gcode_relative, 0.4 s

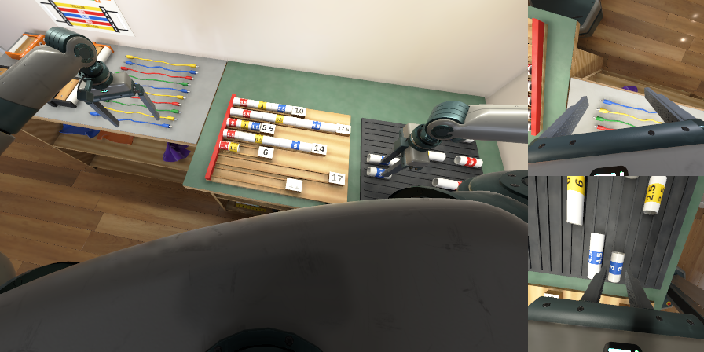R 316 -497 879, 0 0 -100, -93 38 0, 42. L 648 328 948, 0 0 -100, 0 100 0, 128. Base. Head -12 68. Camera 110 -13 1533, 37 -8 -93, -21 -98 0

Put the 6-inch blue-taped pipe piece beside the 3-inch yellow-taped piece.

T1 G91 G1 X-0.8 Y1.1 Z-0.1
